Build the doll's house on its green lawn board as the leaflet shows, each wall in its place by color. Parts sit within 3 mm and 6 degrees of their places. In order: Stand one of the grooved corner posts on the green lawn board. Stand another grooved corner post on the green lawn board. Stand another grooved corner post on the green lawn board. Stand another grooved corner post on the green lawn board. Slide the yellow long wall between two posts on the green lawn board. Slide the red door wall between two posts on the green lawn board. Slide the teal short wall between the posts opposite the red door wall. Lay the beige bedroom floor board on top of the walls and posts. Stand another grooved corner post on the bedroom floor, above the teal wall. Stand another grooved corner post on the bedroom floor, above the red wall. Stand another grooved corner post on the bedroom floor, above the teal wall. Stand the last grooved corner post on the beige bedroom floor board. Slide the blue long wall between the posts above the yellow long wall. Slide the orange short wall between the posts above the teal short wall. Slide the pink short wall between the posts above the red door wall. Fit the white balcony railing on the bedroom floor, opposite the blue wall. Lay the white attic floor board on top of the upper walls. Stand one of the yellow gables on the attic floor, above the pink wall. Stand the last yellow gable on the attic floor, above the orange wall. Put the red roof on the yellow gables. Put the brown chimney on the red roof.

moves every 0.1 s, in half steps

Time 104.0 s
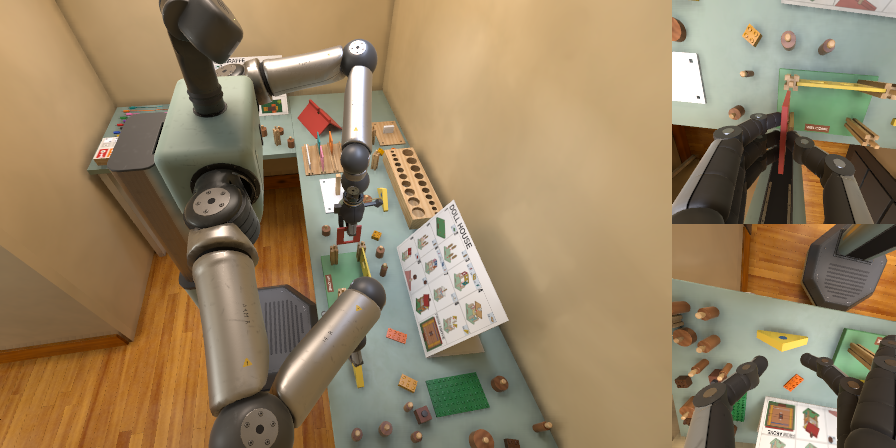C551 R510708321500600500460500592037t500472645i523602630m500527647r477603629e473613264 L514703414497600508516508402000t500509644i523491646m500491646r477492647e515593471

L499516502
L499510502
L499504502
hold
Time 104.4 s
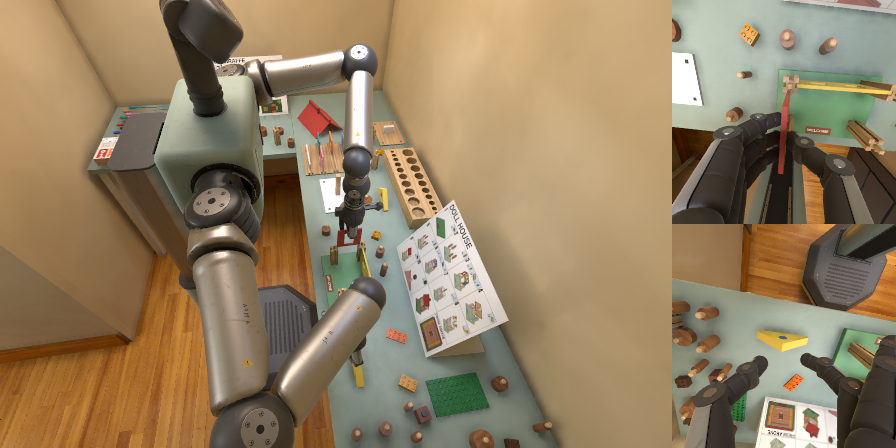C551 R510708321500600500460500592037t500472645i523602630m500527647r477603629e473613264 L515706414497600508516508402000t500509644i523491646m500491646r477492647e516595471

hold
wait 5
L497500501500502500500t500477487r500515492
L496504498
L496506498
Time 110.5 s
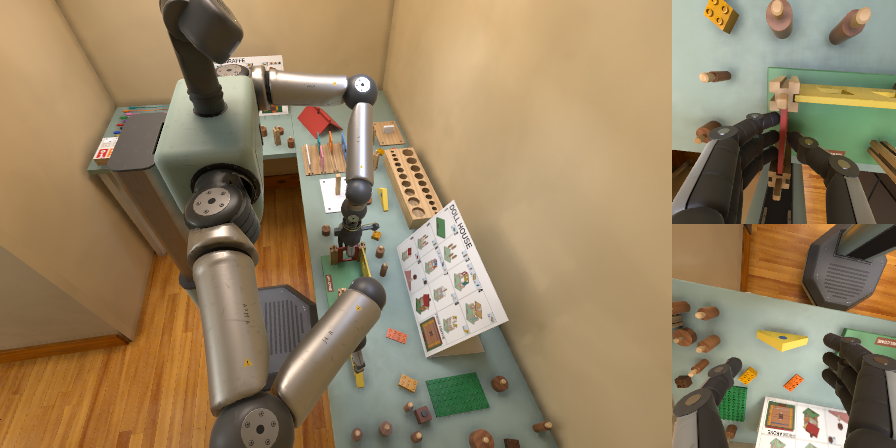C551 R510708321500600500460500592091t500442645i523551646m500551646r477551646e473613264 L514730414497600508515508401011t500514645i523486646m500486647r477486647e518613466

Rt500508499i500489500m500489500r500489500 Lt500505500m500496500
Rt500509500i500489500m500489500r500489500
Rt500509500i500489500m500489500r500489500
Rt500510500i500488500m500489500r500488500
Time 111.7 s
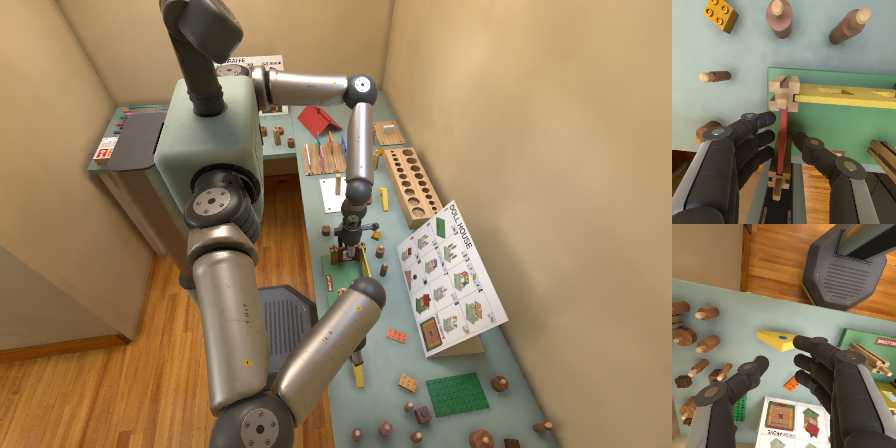C551 R510708321500600500460500592026t500475645i523519647m500519647r477519646e473613264 L514730414497600508515508401020t500519645i523482647m500482647r477482647e518613466

Rt500501500i500499500m500499500r500499500
Rt500502500
Rt500504499i500499500m500499500r500499500
Rt500512496i500495498m500494498r500495498
Rt500501500i500501500m500501500r500501500
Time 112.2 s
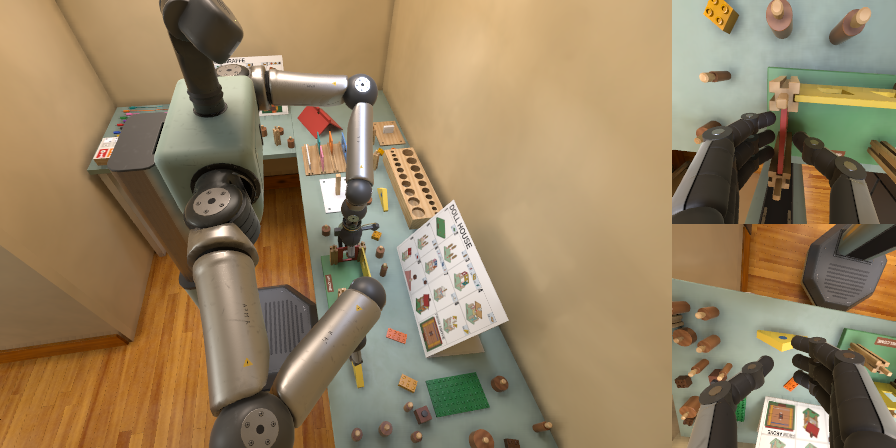C551 R510708321500600500460500592017t500481644i523516646m500516646r477516646e473613264 L514730414497600508515508401020t500519645i523482647m500482647r477482647e518613466

Rt500501500i500499500m500499500r500499500
Rt500497502i500503501m500503501r500503501
hold
hold
L498486504
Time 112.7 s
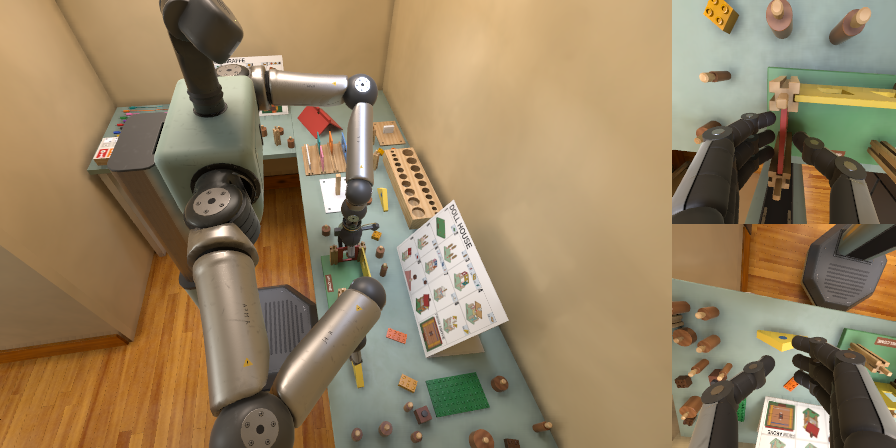C551 R510708321500600500460500592019t500480645i523518646m500517646r477518646e473613264 L514730414497600508515508401020t500519645i523482647m500482647r477482647e518613466

L498458505
L500442520500492500500
L510446552499470497500
R503498512500498500500 L517462580500450496500
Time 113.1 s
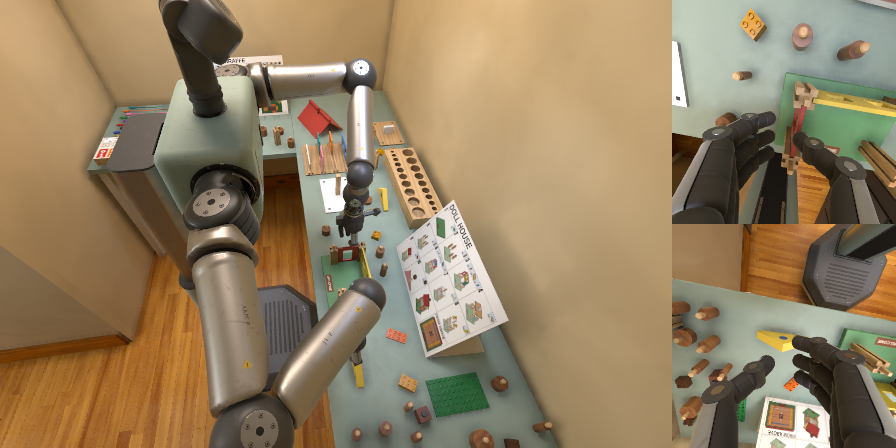C551 R510708321500600500460500591020t500480645i523518646m500518646r477518646e473613264 L516719421497600507530507405020t500519645i523482647m500482647r477482647e517606474

R518498539500494500500 L520478589500442496500
R533500563500490500500 L520486588500438496500
R546504584500484500500 L518490582500438496500
R554504596500480500500 L516492577500438496500
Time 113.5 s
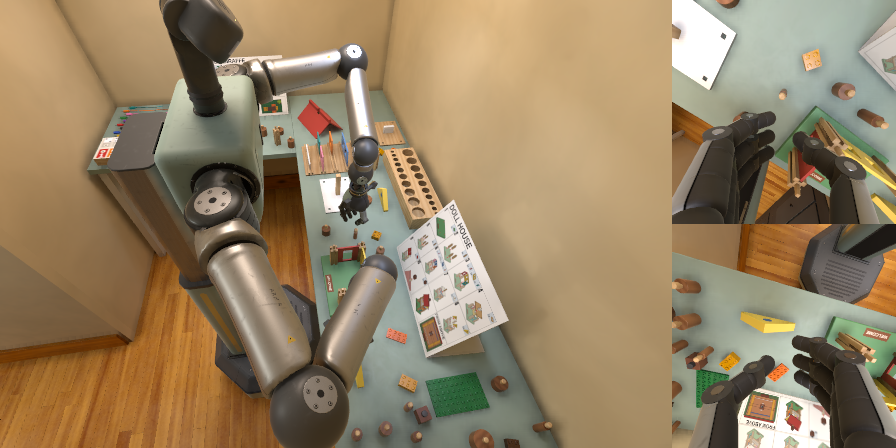C551 R519709336500600500451500587020t500480645i523518646m500518646r477518646e490611271 L520717440498600506570506428020t500519645i523482647m500482647r477482647e512604494

R557502604500476500500e624488590 L513490576500438496500e469494570
R555502607500474500500 L505490572500440496500e468494562
R558502611501472498500 L499490572500440496500
R553504613501470498500 L495490572500438496500
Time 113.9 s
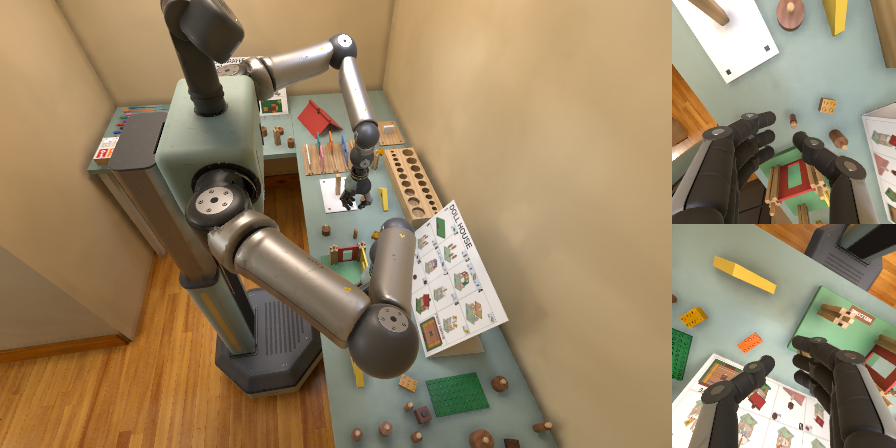C551 R532710360499600500434500576020t500480645i523518646m500518646r477518646e515609292 L522715455498600504594503467020t500519645i523482647m500482647r477482647e504603509

R545502616501470498500 L489490569500438496500
R528502620501470498500e566498614 L484490567499438497500
R510502622501468498500 L475490566499438497500
R491502620501468498500 L470492563499440497500
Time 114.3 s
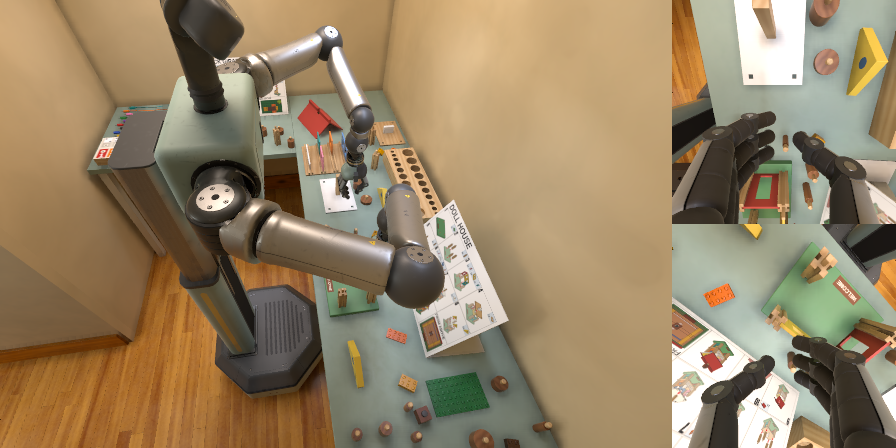C551 R537711386500600500419500558020t500480645i523518646m500518646r477518646e529609317 L518713470499600503599501514020t500519645i523482647m500482647r477482647e494603523

R473504617500470500500 L465492559499440497500
R463502619500468500500 L462488557499438497500
R462502616501470498500e515504620 L458490556501440498500
R461502618503472499500 L452490555501438498500
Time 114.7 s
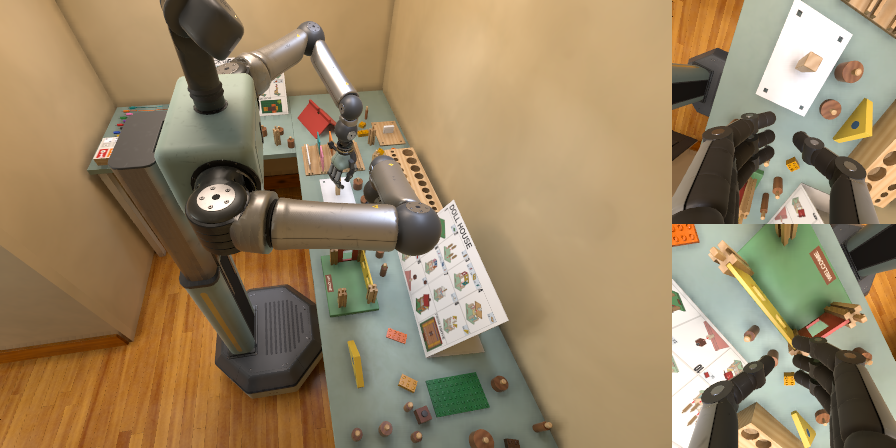C551 R529712413500600499407500538020t500480645i523518646m500518646r477518646e535611343 L509711483499600503582499557020t500519645i523482647m500482647r477482647e479605536

R461500614503472499500 L449490552499438497500
R462500610500474500500 L443490549498440499500e418500542
R464502602500478500500e481504607 L439490550498440499500
R469504591503480499500 L437488549498440499500
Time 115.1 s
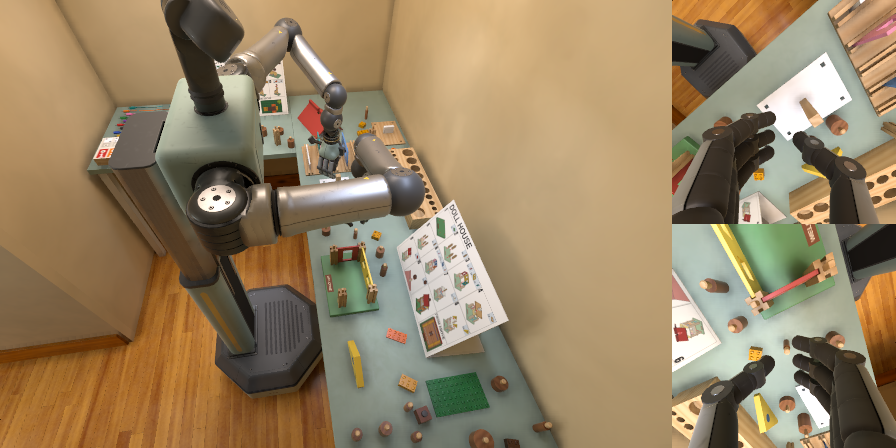C551 R522712434500600499402500522020t500480645i523518646m500518646r477518646e532613367 L499710494500600501553499585020t500519645i523482647m500482647r477482647e460606545

R472506577503484499500 L438490547498446499500
R476510564500488500500e472486577 L443492540500456500500
R483514549500490500500e474486565 L453492532500466500500
R489516535503494499500 L465494524500474500500
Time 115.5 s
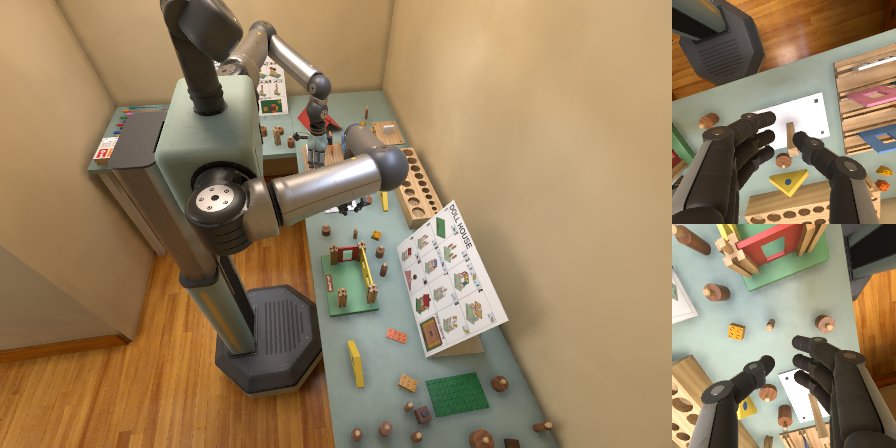C551 R517715449500600499401500512020t500480645i523518646m500518646r477518646e527611384 L487708503500600500520500598020t500519645i523482647m500482647r477482647e439610550

R492518518 L476494516502482501500
R498514505 L485496509502490501500
hold
hold
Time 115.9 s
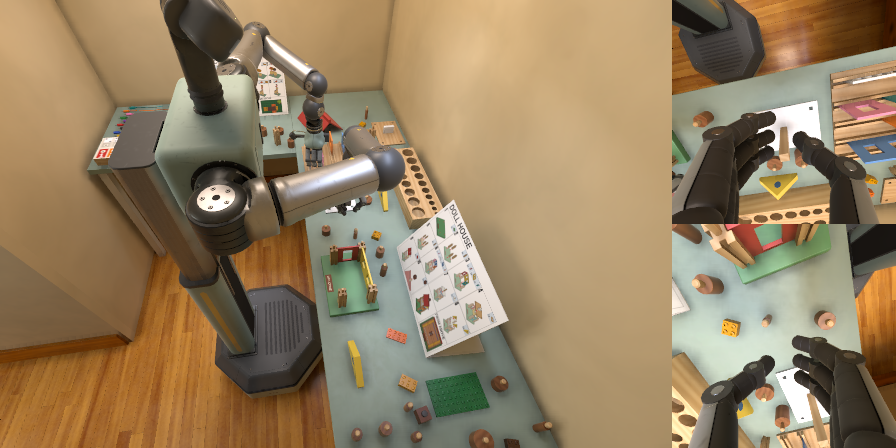C551 R517718452500600500401500511020t500480645i523518646m500518646r477518646e526614386 L483707506500600500511500599020t500519645i523482647m500482647r477482647e433611551

L496498498500500500500
L496498498
hold
hold
R499500497
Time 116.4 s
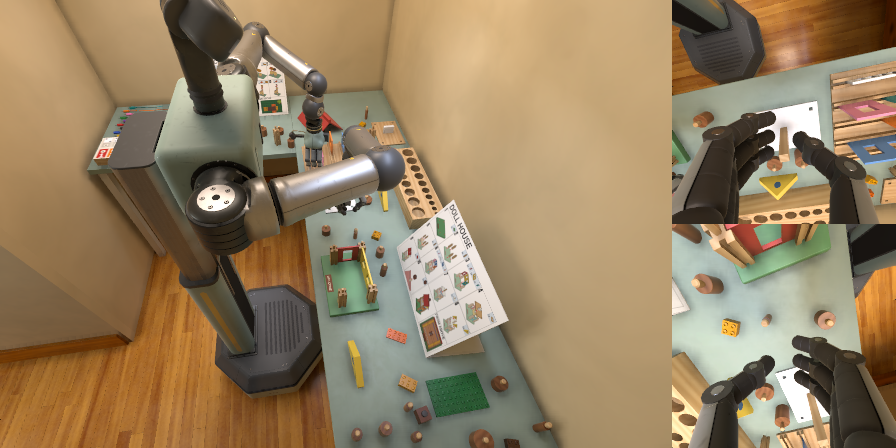C551 R517718452500600500401500511020t500480645i523518646m500518646r477518646e526614386 L483707506500600500511500599020t500519645i523482647m500482647r477482647e432611551

R500500496 L500498496
L501498494
R498498495
hold
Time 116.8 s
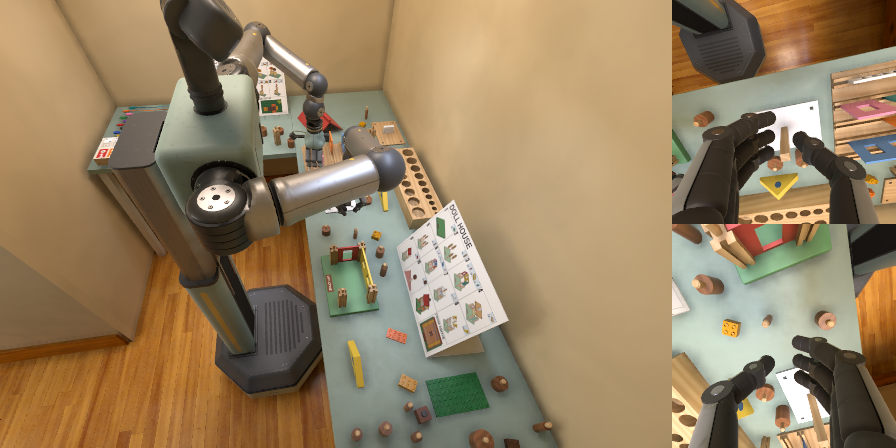C551 R517718452500600500401500511020t500480645i523518646m500518646r477518646e526614386 L483707505500600500511500599020t500519645i523482647m500482647r477482647e433611551

hold
hold
B500502501
B501508503
B502516505
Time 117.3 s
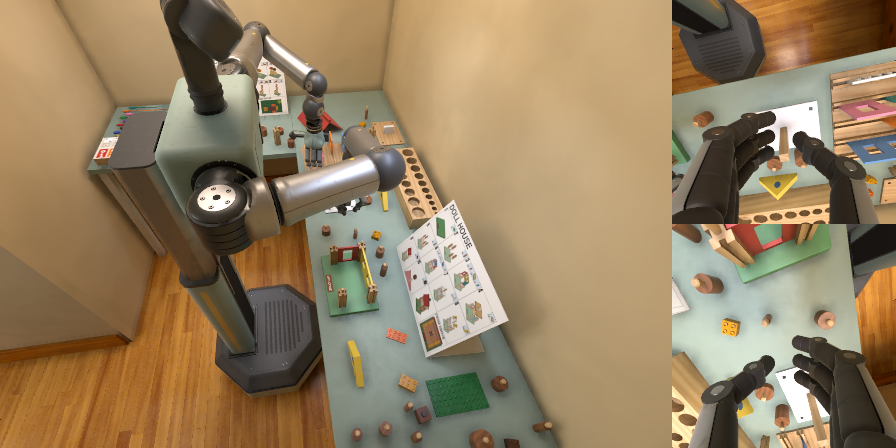C551 R516718453500600501401500510020t500480645i523518646m500518646r477518646e526614387 L483707506500600501511499599020t500519645i523482647m500482647r477482647e432611552

B503524508
B504531511
R498500504 B505537513
B505543515
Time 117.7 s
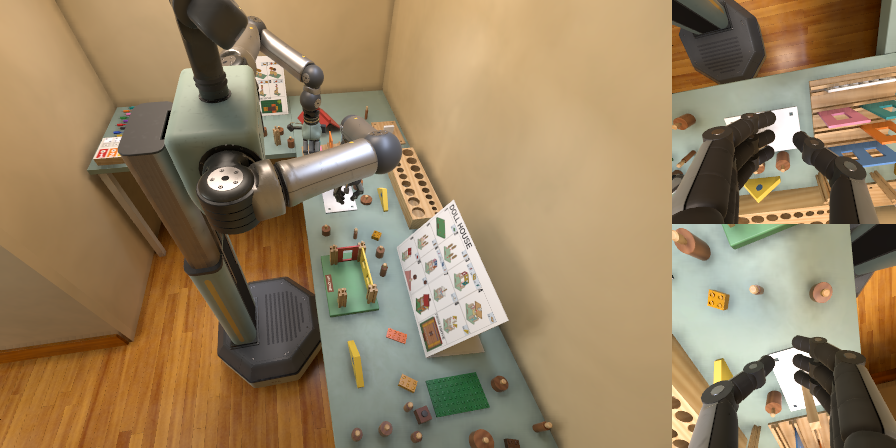C551 R515718469500600500400500507020t500480645i523518646m500518646r477518646e526614404 L479707522500600500508500600020t500519645i523482647m500482647r477482647e427611565

B505548517
B506552519
B506555520
B507559521
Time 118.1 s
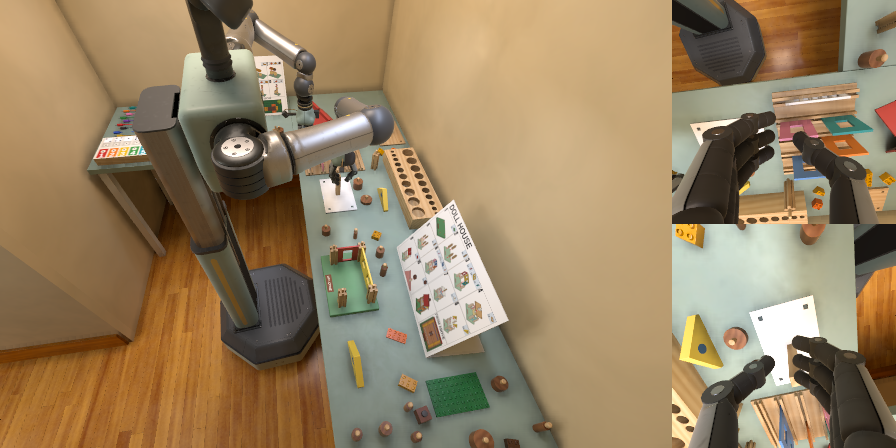C551 R510718497500600500400500502020t500480645i523518646m500518646r477518646e524614432 L471707547500600500502500600020t500519645i523482647m500482647r477482647e417611588

B507561521
B507560522
B506560522
B506559521
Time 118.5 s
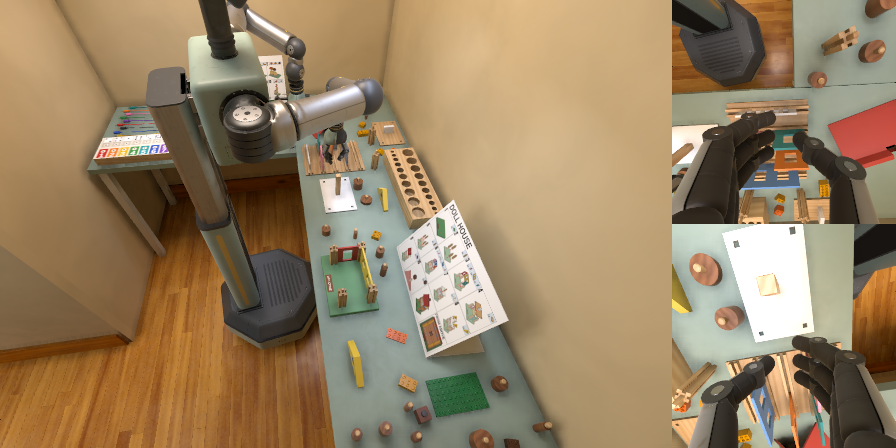C551 R502718529500600500400500495020t500480645i523518646m500518646r477518646e521614466 L460707577500600500496500600020t500519645i523482647m500482647r477482647e404611614

B506556520
B506553519
B506549517
B506545516
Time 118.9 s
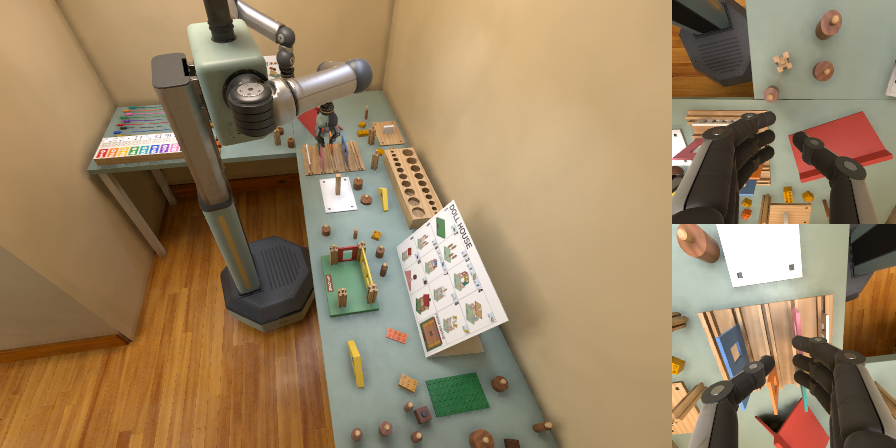C551 R493718557500600500401500489020t500480645i523518646m500518646r477518646e516614494 L449707602500600500490500599020t500519645i523482647m500482647r477482647e391611636

B505540514
B504533512
B503526509
B502518507
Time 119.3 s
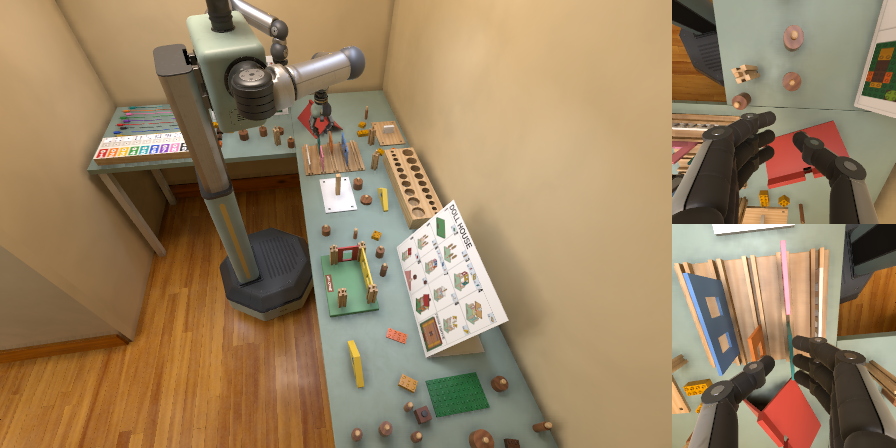C551 R487718575500600500401500486020t500480645i523518646m500518646r477518646e513614513 L441708619500600500486500599020t500519645i523482647m500482647r477482647e382611650

B501512504
hold
hold
hold
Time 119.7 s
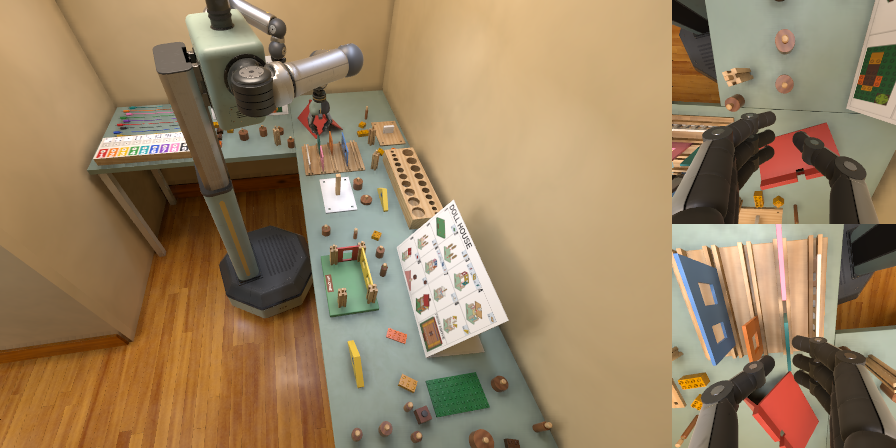C551 R486718578500600500401500485020t500480645i523518646m500518646r477518646e512614516 L440707621500600500486500599020t500519645i523482647m500482647r477482647e380611652

hold
hold
R497502500
R493512505
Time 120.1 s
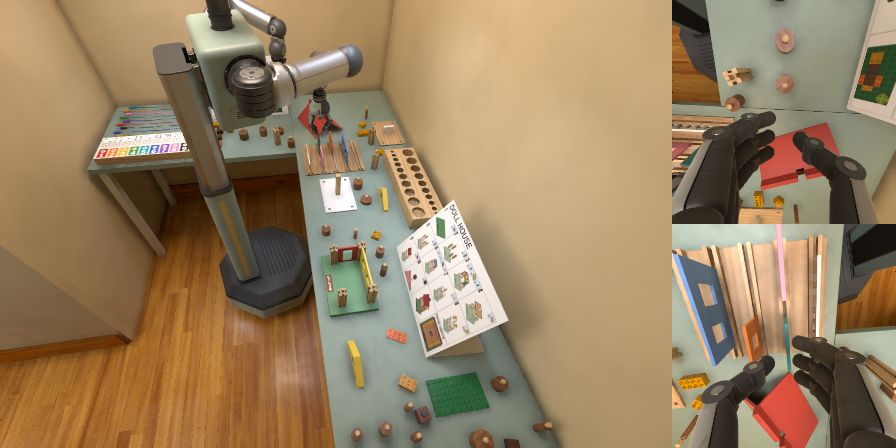C551 R486718578500600500401500485020t500480645i523518646m500518646r477518646e511614517 L440707621500600500486500599020t500519645i523482647m500482647r477482647e380611652

R488522508500498500500
R489522507
R492514504
R497506500
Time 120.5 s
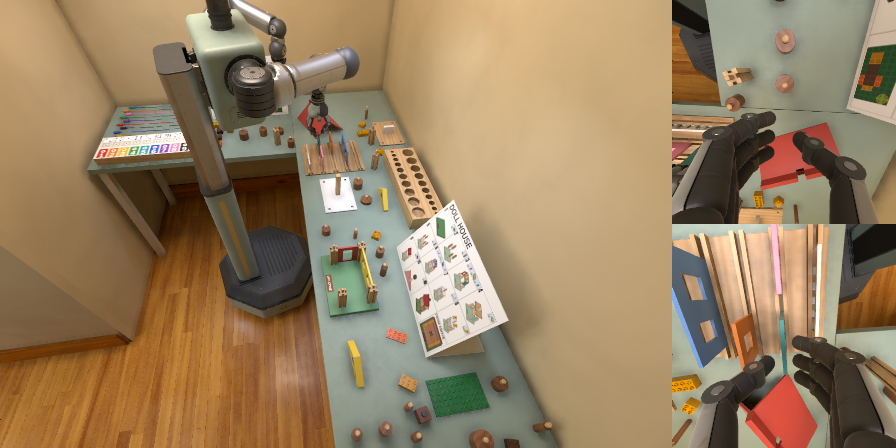C551 R484722580500600500401500484020t500480645i523518646m500518646r477518646e509617519 L440707621500600500486500599020t500519645i523482647m500482647r477482647e380611652

hold
hold
hold
R500518497
R500538497
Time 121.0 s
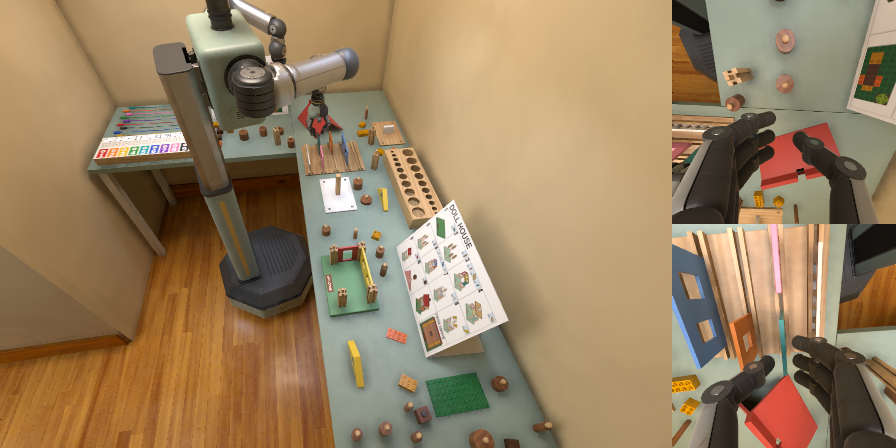C551 R484725580500600500401500484020t500480645i523518646m500518646r477518646e508618519 L440707621500600500486500599020t500519645i523482647m500482647r477482647e380611652

R499540494
R501530496501500498500
R500522497e494530501
R498514496e497530498
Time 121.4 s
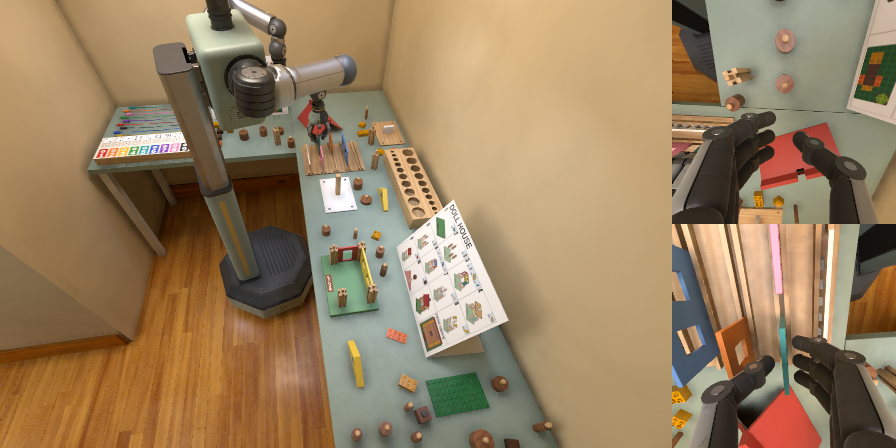C551 R484732580500600500401500484020t500480645i523518646m500518646r477518646e507624520 L440707621500600500486500599020t500519645i523482647m500482647r477482647e380611652

R501506496
R500500497
hold
hold
hold
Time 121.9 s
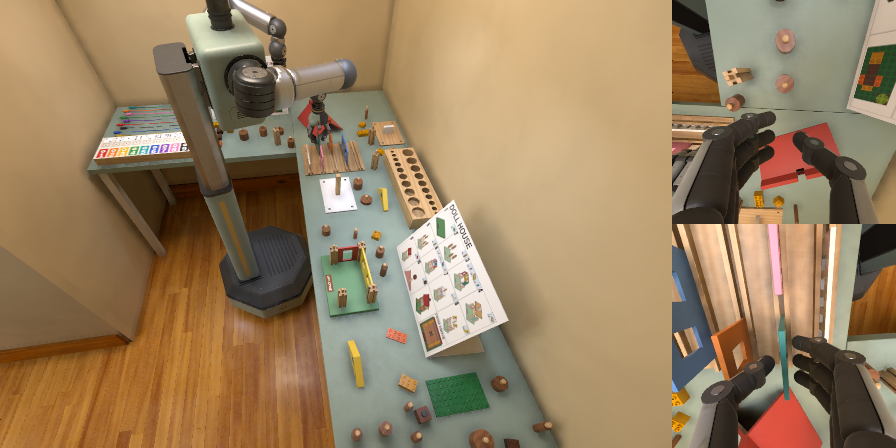C551 R484733580500600500401500484020t500480645i523518646m500518646r477518646e507626519 L440707621500600500486500599020t500519645i523482647m500482647r477482647e380611652

Rt500501500i500499500m500499500r500499500
Rt500505500i500496500m500495500r500496500
hold
Rt500505500i500496500m500495500r500496500
Rt500505500i500496500m500495500r500496500
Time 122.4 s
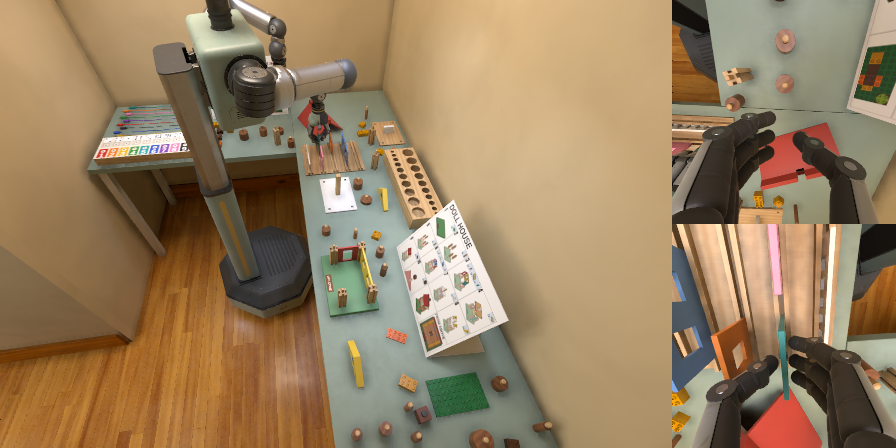C551 R484733580500600500401500484010t500485645i523514646m500512646r477514646e507626519 L440707621500600500486500599020t500519645i523482647m500482647r477482647e380611652

Rt500505500i500496500m500495500r500496500
Rt500505500i500496500m500495500r500496500
Rt500505500i500496500m500495500r500496500
Rt500499500i500496500m500500499r500496500
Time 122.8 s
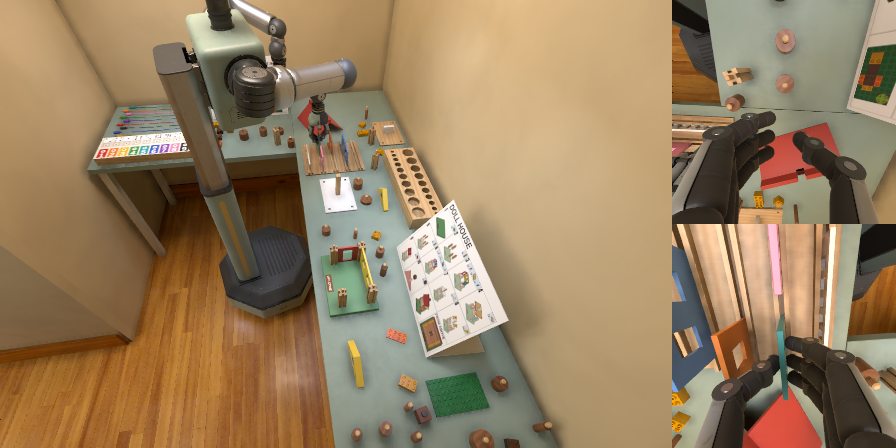C551 R484733580500600500401500484003t500489645i523510647m500509647r477510647e507626519 L440707621500600500486500599020t500519645i523482647m500482647r477482647e380611652

Ri500495500m500500499r500495500
Rt500507497i500498499m500496498r500498499
Rt500518492i500494497m500490497r500495497
Rt500527486i500490495m500486495r500491495
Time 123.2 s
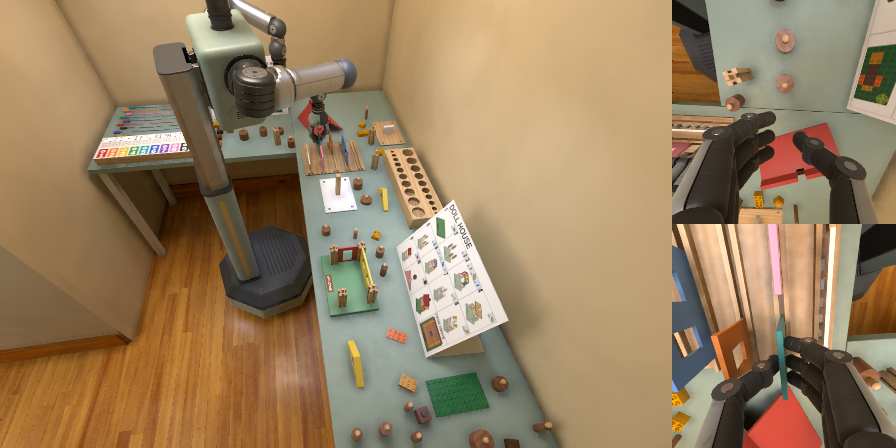C551 R484733580500600500401500484001t500489645i523509647m500508646r477508646e507626519 L440707621500600500486500599020t500519645i523482647m500482647r477482647e380611652

Rt500527485i500487494m500485494r500488494
R500494497m500484493r500487494
R500468497t500525485
R501436496
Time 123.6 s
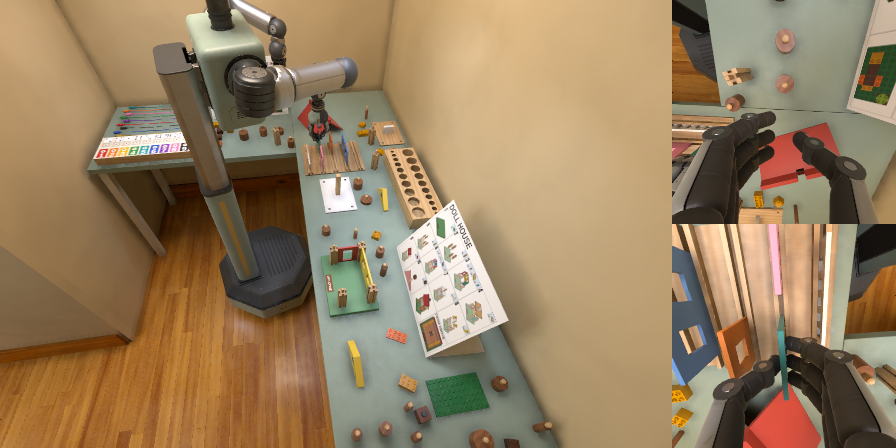C551 R484731580500600500401500484000t500491645i523509646m500508647r477508646e508624519 L440707621500600500486500599020t500519645i523482647m500482647r477482647e380611652

R507408491
R518396481500504500500
R541404461500510500500e537420460 Le502500501
R563424440499514502500e546426439
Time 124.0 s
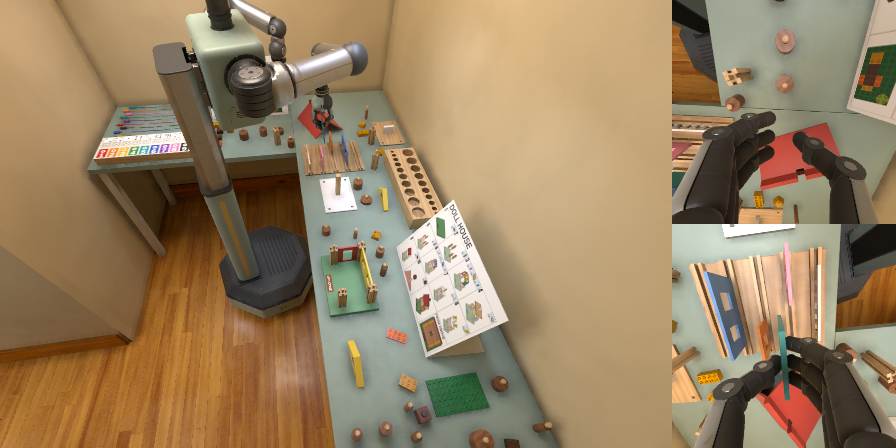C551 R491708574501600501401501489000t500491644i523509646m500508647r477508646e515610512 L440707621500600500486500599020t500519645i523482647m500482647r477482647e380611652

R577452426500516503500e551456420
R585472419500518503500
R588482419500520503500
R588484419500522503500
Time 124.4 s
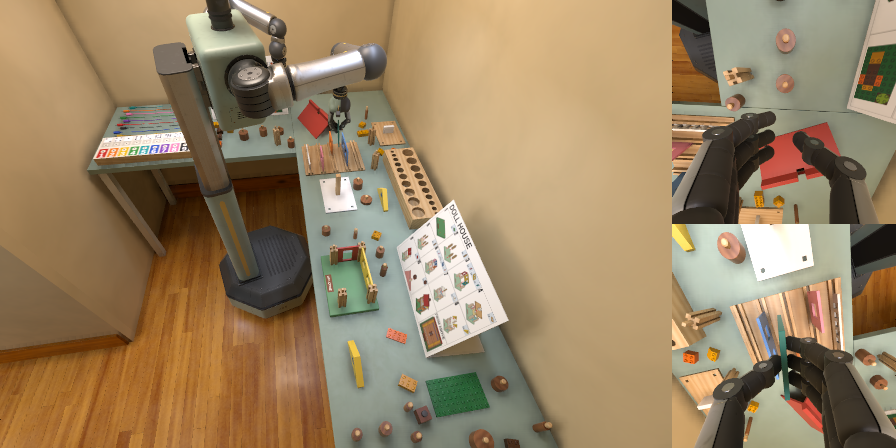C551 R510702557499600501400499503000t500491644i523509646m500508647r477508646e526603493 L440707621500600500486500599020t500519645i523482647m500482647r477482647e380611652

R586482418500522503500
R586482418499522502500t500524486i500487493m500483492
R586482418499522502500e515482417
R586484418500522503500
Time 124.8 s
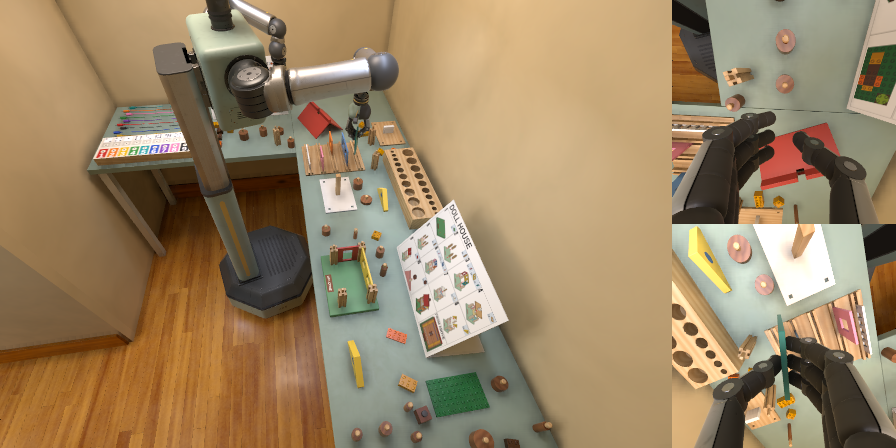C551 R529699540497600502402497520000t500491644i523508646m500508647r477508646e531601472 L440707621500600500486500599020t500519645i523482647m500482647r477482647e379611652

R588482419502522501500
R589484417500524500500
R589482417499524502500
R586482418499522502500
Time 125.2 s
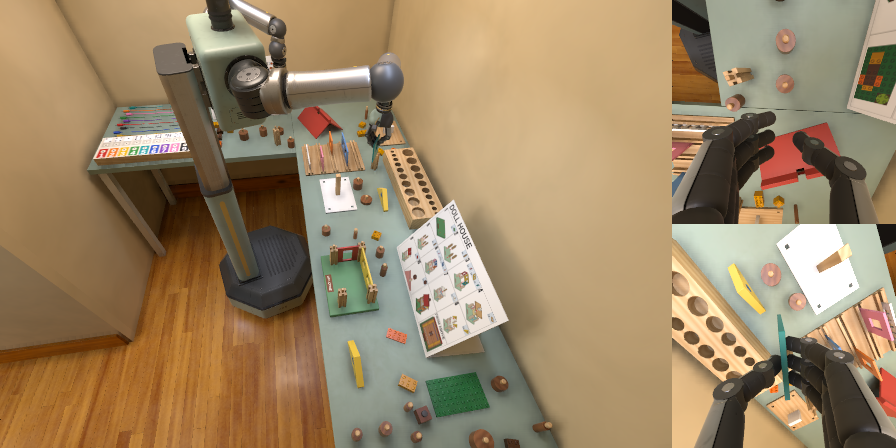C551 R548695523496600503407495537000t500491644i523508646m500508647r477508646e532599455 L440707621500600500486500599020t500519645i523482647m500482647r477482647e379611652

R588482419499522502500
R586484418500522503500e494490462
R584484421502520501500
R579484427500516500500
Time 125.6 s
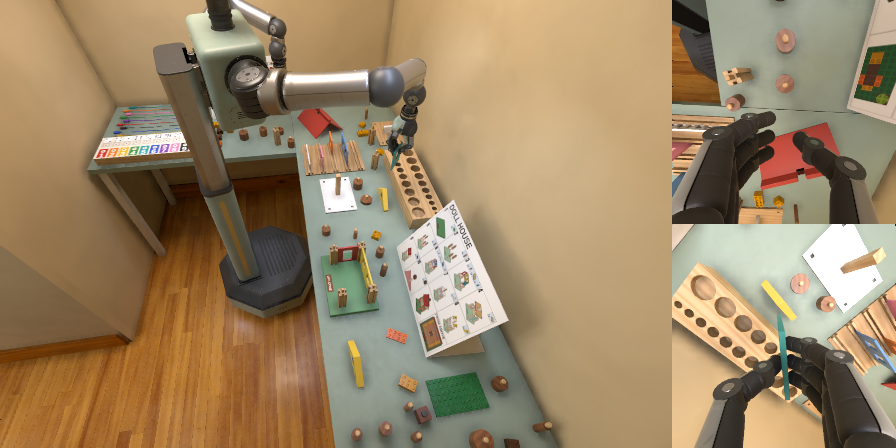C551 R567692506495600504414493551000t500491644i523508646m500508647r477508646e531598445 L440707621500600500486500599020t500519645i523482647m500482647r477482647e379611652

R568486434499514502500
R558488444500512500500
R546490455498508499500
R538490462498506499500
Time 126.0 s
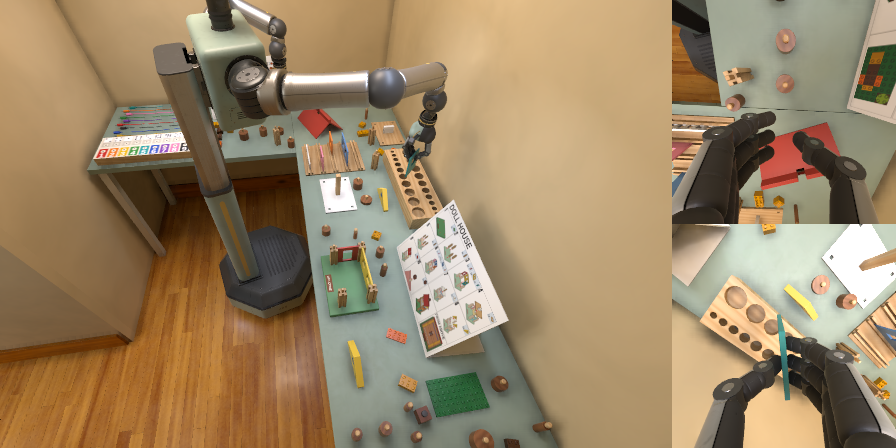C551 R580690494494600504418493557000t500491644i523508646m500508647r477508646e531598444 L440707621500600500486500599020t500519645i523482647m500482647r477482647e379611652

R526492474500504500500i500487494m500482491
R517496482
R507498491498502499500
hold
